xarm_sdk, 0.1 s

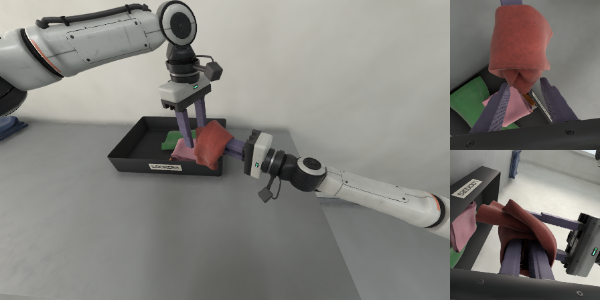R 479 85 245, 39 92 0, -12 5 99, 12. L 497 129 237, 1 -1 -100, -92 39 -1, 55. Base. Head 6 43. Camera 153 8 514, 73 7 -68, 10 -100 0
right.set_servo_cartesian([479.2, 85.5, 245.5, 90.0, 7.5, 157.1])
right.set_gripper_position(79)
left.set_servo_cartesian([497.4, 128.9, 236.7, -179.5, -0.2, -112.9])
left.set_gripper_position(365)
base.move(0.0, 0.0, 0.0)
head.move(5.7, 43.0)

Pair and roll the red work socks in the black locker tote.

right.set_servo_cartesian([479.1, 85.7, 245.7, 90.0, 7.5, 157.1])
right.set_gripper_position(81)
left.set_servo_cartesian([497.5, 128.8, 251.4, -179.7, -0.3, -112.9])
head.move(5.8, 42.9)
